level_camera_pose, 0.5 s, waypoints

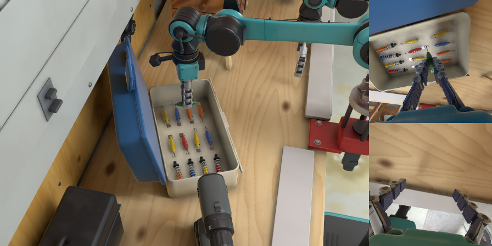R 356 942 1073, 0 100 0, 24 0 97, 116. L -8 878 852, 0 100 0, -19 0 98, 13. Camera 1004, -1 75 66, 100 2 0
R589735518500600500524500597116 L498720463500600500481500598013

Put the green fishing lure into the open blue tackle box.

L498733463500600500481500598000
